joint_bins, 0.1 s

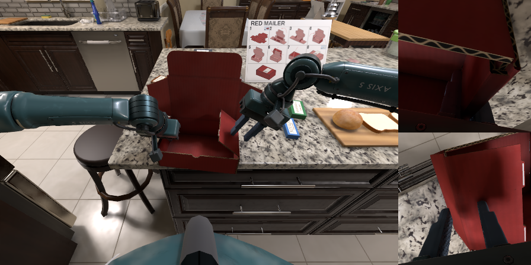R joints 97 49 -95 107 -77 65 -116, 460 -118 1016, 9 42 -90, 12 90 43, 33. L joints 92 36 -104 110 -123 68 -104, 515 107 947, 50 -6 -86, 13 99 0, 9. Torso joints 413. Base. Head 0 43. Camera 112 0 1346, 73 0 -68, 0 -100 0

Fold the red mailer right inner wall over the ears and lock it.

133 115 122 125 119 140 140 109 128 128 128 128 128 128 128 0 128 128 128 128 128 128
